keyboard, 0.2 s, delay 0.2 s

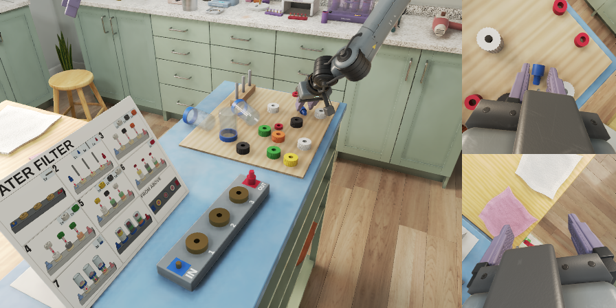R -470 285 1139, -44 88 -20, -42 0 91, 94. L 235 594 1110, -12 81 57, 98 0 20, 32. Base. Camera 638, -1 58 82, 100 1 0

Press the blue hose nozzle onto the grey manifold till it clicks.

L> f3
